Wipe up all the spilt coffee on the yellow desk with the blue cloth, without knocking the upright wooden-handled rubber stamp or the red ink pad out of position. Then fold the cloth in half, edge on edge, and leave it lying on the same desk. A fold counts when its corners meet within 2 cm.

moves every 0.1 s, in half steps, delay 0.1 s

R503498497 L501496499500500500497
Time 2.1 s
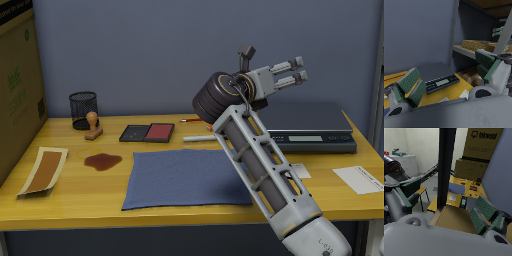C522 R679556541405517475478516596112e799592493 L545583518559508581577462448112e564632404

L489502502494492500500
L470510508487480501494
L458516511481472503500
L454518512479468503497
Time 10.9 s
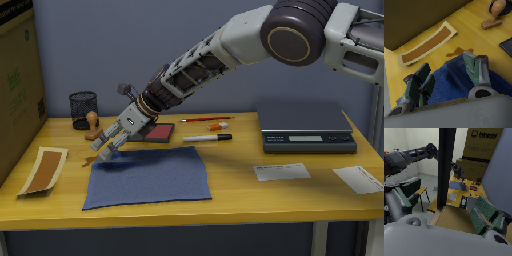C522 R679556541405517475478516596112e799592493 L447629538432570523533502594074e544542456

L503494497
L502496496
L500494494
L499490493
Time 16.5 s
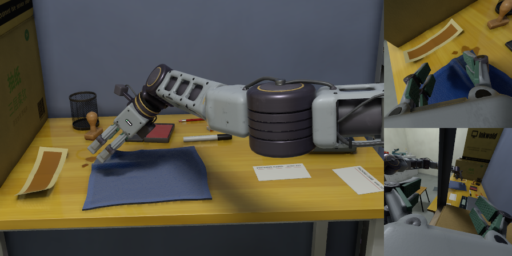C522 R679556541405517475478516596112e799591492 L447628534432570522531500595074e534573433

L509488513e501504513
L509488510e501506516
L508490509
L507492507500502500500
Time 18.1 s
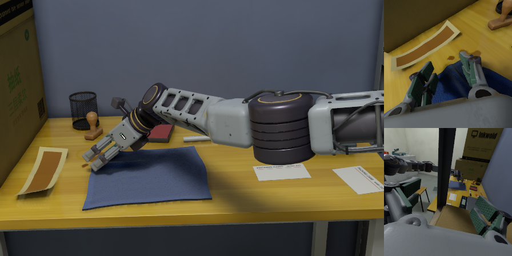C522 R679556542405517475478516596112e799592492 L441637540428565525533500594060e537580441

L500522497
L500514500500500500511
L491514505501500501500
L480514508504500504513
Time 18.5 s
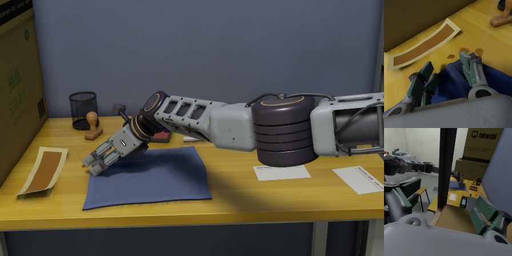C522 R680556541405516475478516596112e799592492 L440641540426562526533500594065e537582443

L467512506504500507500
L457510504504500510500
L450510499504500513500
L451510496504500513500
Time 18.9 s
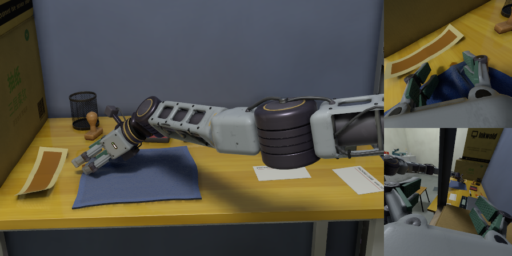C522 R679556541405517475478516596112e799592493 L434641541423558527533500594073e540586448

L468510494
L492510497
L521508508497498500500
L544508522496498496500
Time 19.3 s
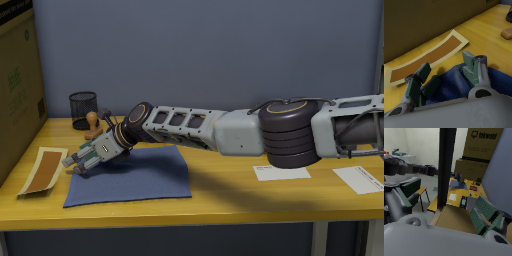C522 R679556541405517475478516596112e799592493 L428641541420553529534499594071e542588454

L562510533495500491500
L569510537496502490500
R503498500 L567512539498500489500
R499498499 L556512535499500490500
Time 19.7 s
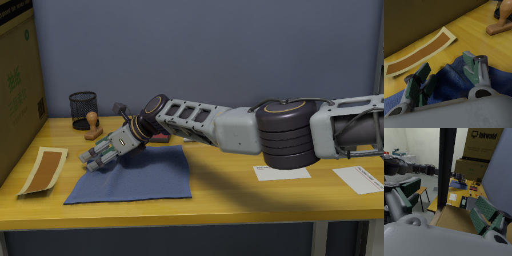C522 R679556541405517475478516596112e799592493 L439641547422557527533501594074e541587451

L519512524504500499500
R499498499 L475512512507500507500
L452512503508500512500
R500498500 L446512497509502513500
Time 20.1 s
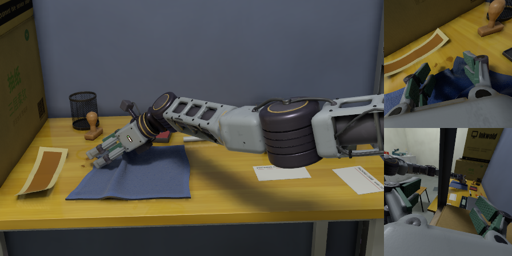C522 R679556541405516475478516596112e799592493 L441641551421555526533502594075e543588455

L451512488508502512500
L461512478504500507500e518502535
L466512469501498504500e512498522
L469510463499498501505
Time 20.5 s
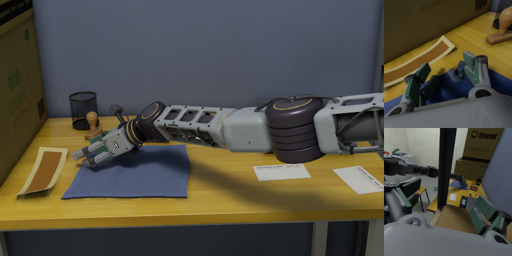C522 R680556541405516475478516596112e799592493 L432641551418548531534499594073e546589461

R496498498 L480510469
R499496499 L494510481
L516510488492498497500
L534510490489498491508
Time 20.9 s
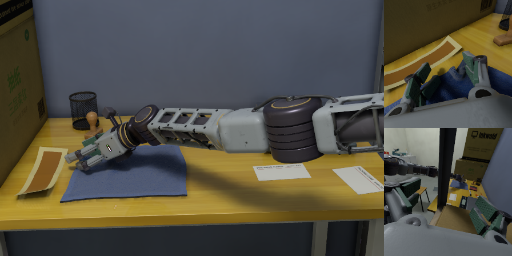C522 R679556541405516475478516596112e799592493 L429641547417547531534497594072e545589460

L551512494489500485500
R500498497 L562512500490502483500
L568512503490502480500
L572512508491502478500
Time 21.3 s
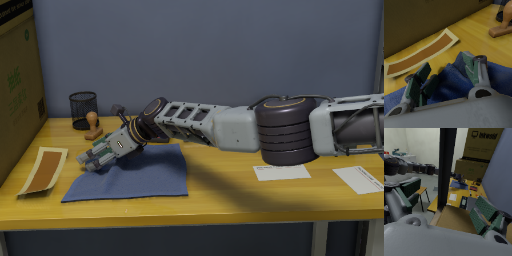C522 R679556541405517475478516596112e799592493 L438641545421555527532499595073e540585450

L572512508492502480500
R501498499 L569512505492502480500
R500498497 L551512500494502484500
L528512499496500490500
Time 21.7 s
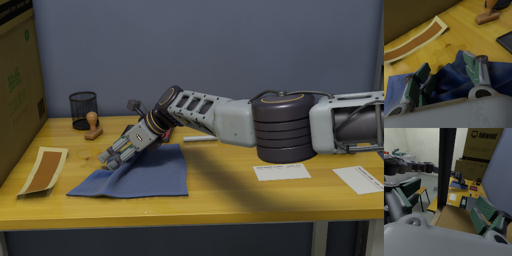C522 R679556541405517475478516596112e799592493 L451641546429566525533500594074e538582445

L513512499499500493500
hold
hold
L484512501503500503500
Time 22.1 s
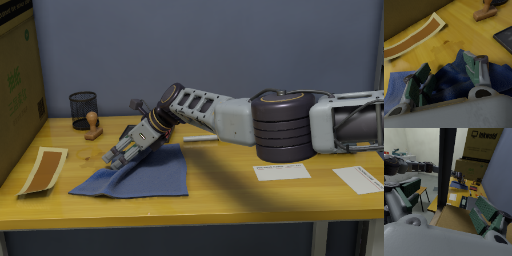C522 R679556541405517475478516596112e799592493 L452641546430567524533501594075e537581444

L462512500505500509500
R500498500 L446512497505500512500
L442510499505500514500
L441510497504498516500
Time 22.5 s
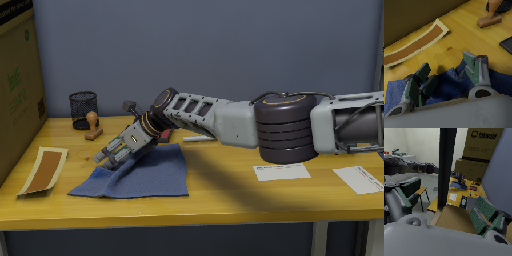C522 R680556541405516475478516596112e799592493 L446641547427563526534500594074e539583447

R499498499 L444510495505498517500
L447510492505500517500
L449510492505500520506
L455510492503498519500
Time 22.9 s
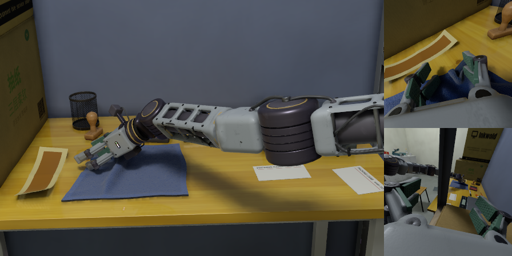C522 R679556541405516475478516596112e799592493 L433641547420552530534498594072e542587453

L462510494502498517500
L472510493501498513500
L488510492500498508500
hold
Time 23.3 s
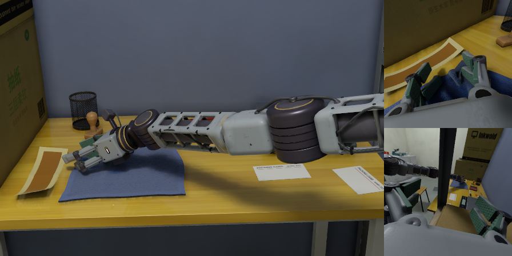C522 R680556541405516475478516596112e799592493 L427641547415542532534498594070e547590463

hold
L499512490496498501529
L500514492
L504514499
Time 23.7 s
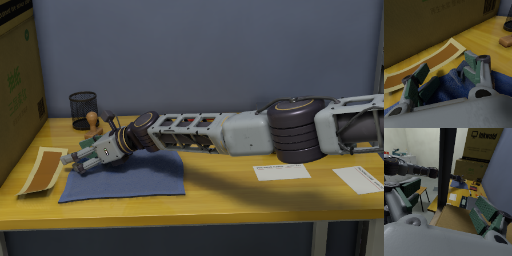C522 R679556541405516475478516596112e799592493 L425642545414541531533499594087e547591463

L510506502
R501498499 L516488499497500497500e483484481
L520472498496498493500e473472465
R502496496 L520456495496498490500
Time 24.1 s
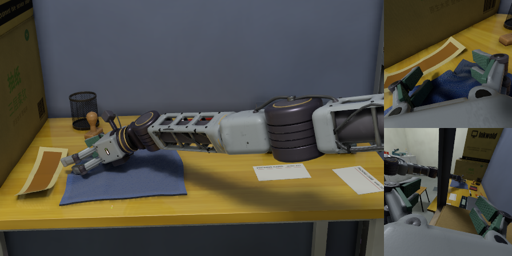C522 R679556542405517475478516596112e799592493 L427642546415543530533500594105e546589462

L529446496498498489500
L540442493496496487497
L561448493495492480500
L580456492494488476496
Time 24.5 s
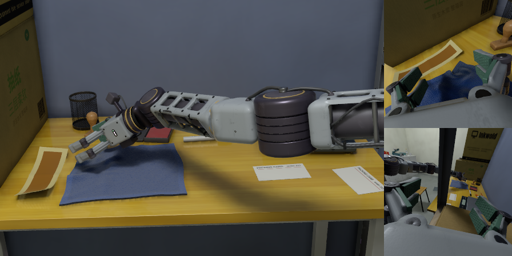C522 R679556541405517475478516596112e799592492 L432633546417550527531500595108e540582452

L592464492493486474500
L598474489494484473500
L595490489496486474500
L593506489495486477497
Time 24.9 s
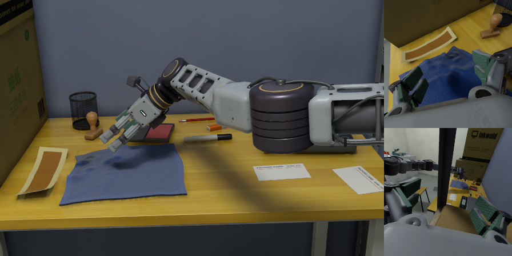C522 R679556541405517475478516596112e799592493 L454626544427567515520500598104e537576443

L591522490497486479500
L587534491498488480500
L581542491497488481500
L571544492498488483500
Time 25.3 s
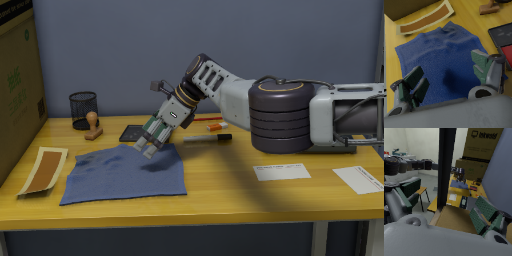C522 R679556541405517475478516596112e799592493 L473632542437577507510499599101e536575440

L547542495498492489500
L520536498
L507534499
L503532497
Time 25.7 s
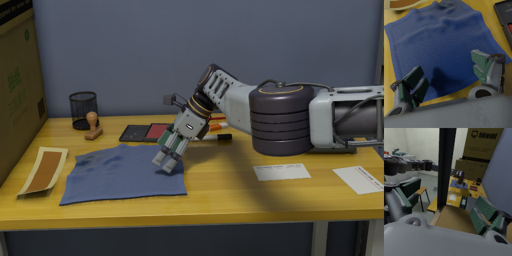C522 R679556541405517475478516596112e799592493 L481641541441581503506500600101e536577441

L501518499
L503510500501500499497
L503510500
R500498500
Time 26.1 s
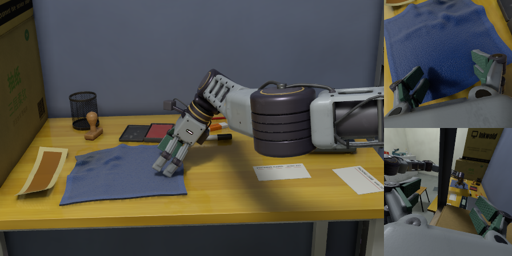C522 R679556541405517475478516596112e799592493 L481643540442581503505501600102e536578442

hold
hold
hold
hold
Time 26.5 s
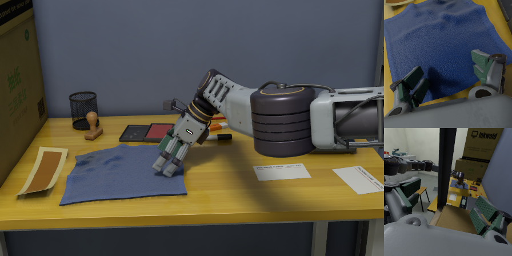C522 R679556541405517475478516596112e799592493 L481643540442581503505501600102e536578442

L526510496
L551510491501502499500
L561512487
L563510486
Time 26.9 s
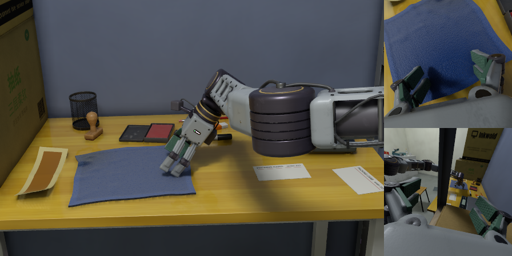C522 R679556541405517475478516596112e799592493 L487643539442581503506500600100e536577440

L563510486500502497500
L561510487499502496500
L561510487
L563510486
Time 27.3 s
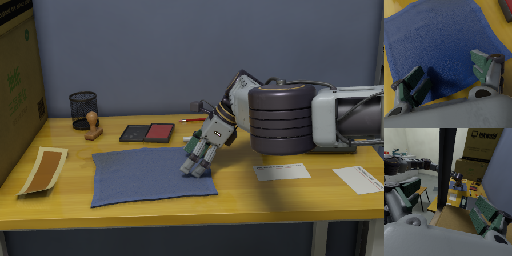C522 R679556541405517475478516596112e799592493 L497644537443582505507499600100e535574436

L562510485497502497500
L557510486
L537510490
hold
